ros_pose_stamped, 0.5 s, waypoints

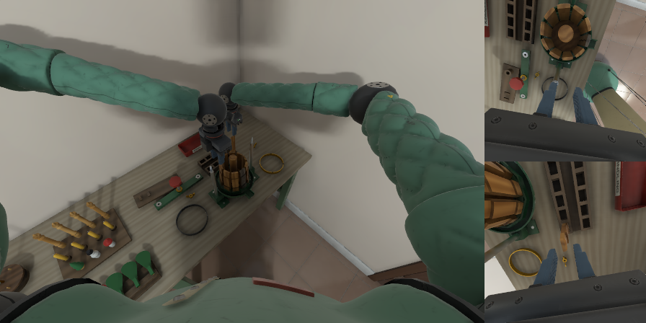R 842 55 197, 0 0 -100, 72 70 0, 29. L 572 90 322, 0 1 -100, -72 -69 0, 29. Base. Head 0 52. Camera 142 3 861, 61 0 -79, 0 -100 0
right_pose: {position: {x: 0.8420, y: 0.0550, z: 0.1974}, orientation: {x: 0.390, y: 0.921, z: -0.002, w: 0.001}}
right_gripper: {position: 0.0288}
left_pose: {position: {x: 0.5724, y: 0.0900, z: 0.3219}, orientation: {x: -0.919, y: 0.394, z: 0.003, w: 0.002}}
left_gripper: {position: 0.0291}
base: {forward: 0.0000, left: 0.0000, turn_left: 0.000}
head: {pan: 0.001, tilt: 0.906}

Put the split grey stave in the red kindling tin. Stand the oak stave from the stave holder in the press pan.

right_pose: {position: {x: 0.8423, y: 0.0538, z: 0.1897}, orientation: {x: 0.394, y: 0.919, z: 0.000, w: 0.001}}
left_pose: {position: {x: 0.6030, y: 0.0047, z: 0.2680}, orientation: {x: -0.918, y: 0.395, z: -0.003, w: -0.001}}
head: {pan: 0.000, tilt: 0.904}
